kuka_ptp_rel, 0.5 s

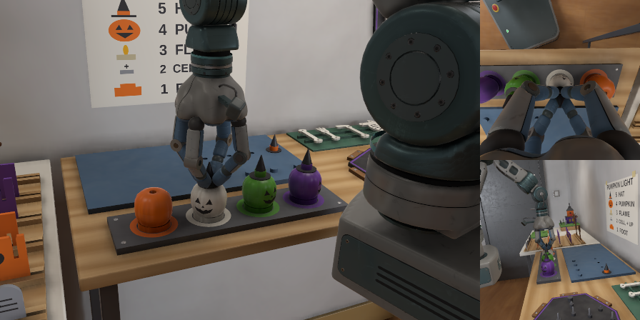R joints -84 86 20 120 0 40 -27, 414 153 85, 1 0 -100, 90 43 1, 13, tips 0 -16 156, 16 0 156, 0 16 156, -16 0 156. Torso joints 576. Camera -85 557 377, 67 -63 -38, -67 -74 4

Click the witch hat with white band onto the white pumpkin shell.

PTP_REL {A1 0.14, A2 -0.04, A3 -3.20, A4 0.00, A5 -0.05, A6 3.10, A7 -0.06}
GRIP(0.0)
